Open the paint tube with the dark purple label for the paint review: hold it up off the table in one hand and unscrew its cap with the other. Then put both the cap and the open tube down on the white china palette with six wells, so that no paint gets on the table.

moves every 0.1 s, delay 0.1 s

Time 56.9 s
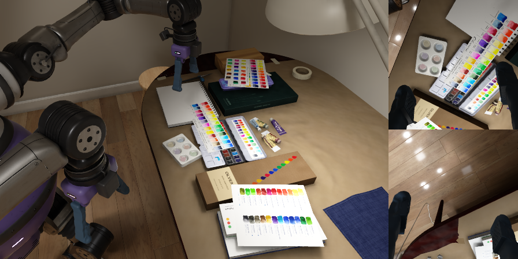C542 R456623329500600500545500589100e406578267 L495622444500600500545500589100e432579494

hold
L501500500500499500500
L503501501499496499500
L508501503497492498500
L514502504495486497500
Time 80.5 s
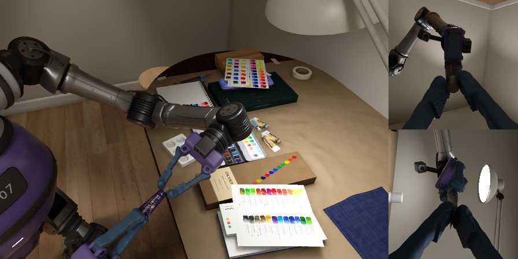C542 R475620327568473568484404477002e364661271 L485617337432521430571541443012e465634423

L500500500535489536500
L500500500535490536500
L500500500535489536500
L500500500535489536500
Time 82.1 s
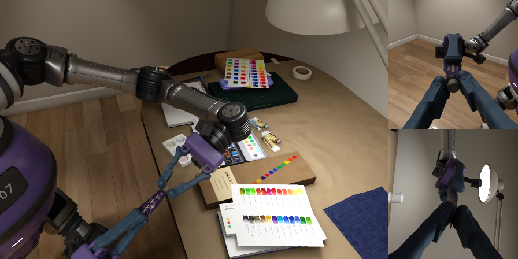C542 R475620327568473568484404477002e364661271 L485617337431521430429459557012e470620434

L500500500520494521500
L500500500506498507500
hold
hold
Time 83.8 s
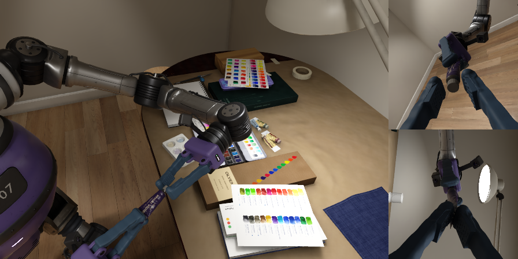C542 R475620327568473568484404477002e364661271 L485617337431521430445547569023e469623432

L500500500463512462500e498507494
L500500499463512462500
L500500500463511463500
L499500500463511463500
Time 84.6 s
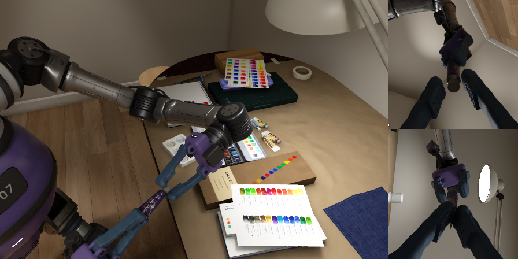C542 R475620327568473568484404477002e364661271 L485617337431521430552581473023e466632425

L500500500463511462500
L500500500463512462500
L500500500463512462500
L500500500463511462500
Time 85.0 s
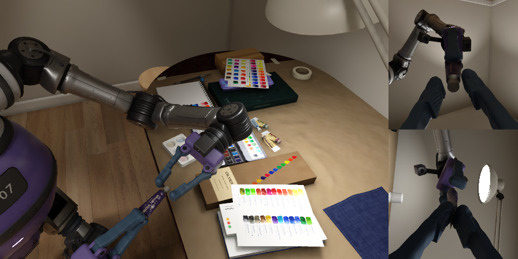C542 R475620327568473568484404477002e364661271 L485617337431521431572514433023e464634422

L500500499462511462500e497505494
L500500500462512462500
L500500500463511462500
L499500500472509471500
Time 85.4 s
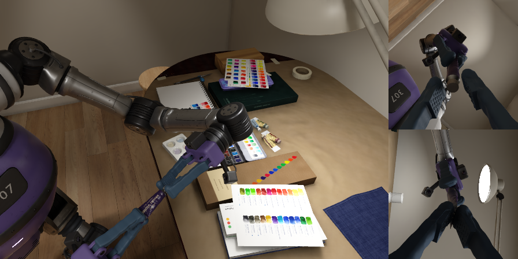C542 R475620327568473568484404477002e364661271 L485617337431521430546438436023e463637419

L500500500487504486500
hold
hold
L500500500500500500485
hold
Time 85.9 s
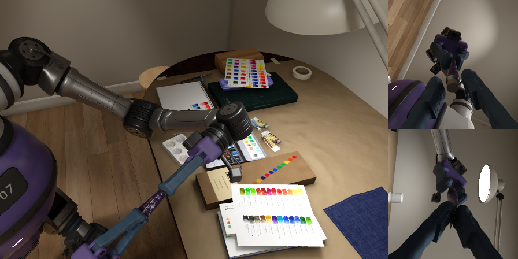C542 R475620327568473568484404477002e364661271 L485617337432521430529420448023e462638417

hold
hold
L500500500501500501500
L500500500507498508495
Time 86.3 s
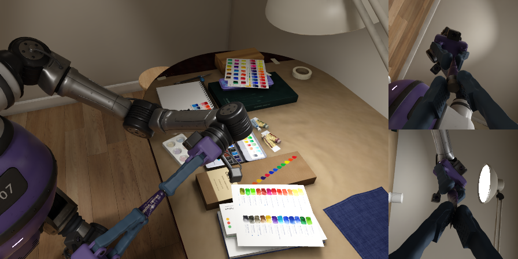C542 R475620327568473568484404477002e364661271 L485617337432521430528420448012e462638417

L500500500515495516500
L500500500525493525500
L500500500532491532500e504494509
L500500500535489535500
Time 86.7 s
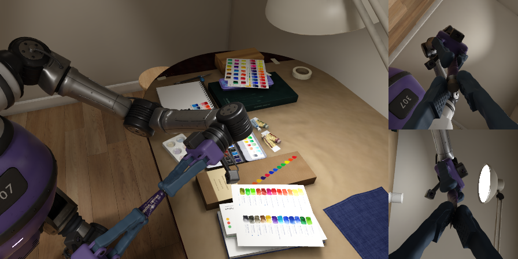C542 R475620327568473568484404477002e364661271 L485617337431521430549442435012e463637418

L500500501535489536500
L500500500535489536500
L500500500535489535500
L500500500535490536500
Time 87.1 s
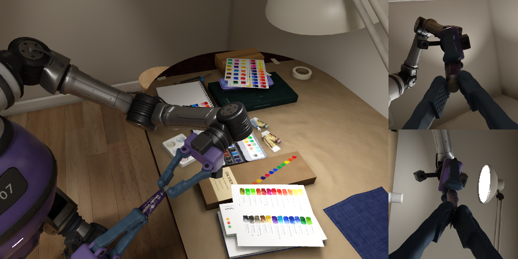C542 R475620327568473568484404477002e364661271 L485617337432521430573514433012e464635422

L500500500535490536500e503493507
L500500500535489536500
R500500500 L500500500535489535500
L500500500535489536500
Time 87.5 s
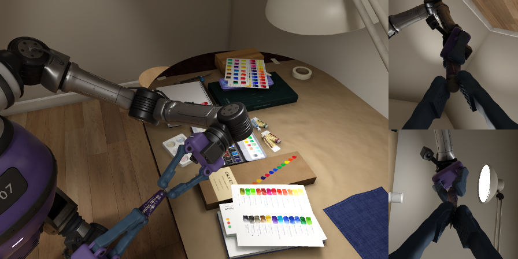C542 R475620327568473568484404477002e364661271 L485617337431521430554578470012e466632425

L500499500535489536500e504491510
L500499500535489536500
L500500500535489536500
L500500500535489536500
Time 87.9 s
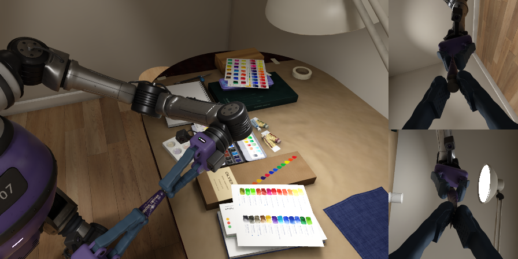C542 R475620327568473568484404477002e364661271 L485617337431521430504597525012e467628429

L500500500534489536500
L500500500534489536500e503490508
L500500500535490536500
L500500500535490535500
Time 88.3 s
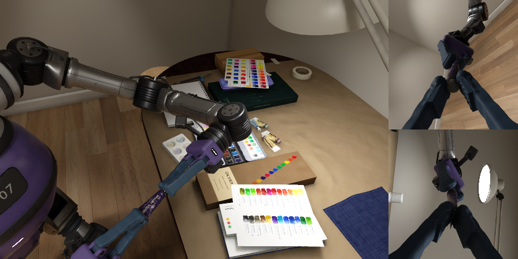C542 R475620327568473568484404477002e364661271 L485617337431521430452559565012e469625432

L500500500535489535500
L500499501535489536500
L501500501535489536500e504488507
L502500501535489535500
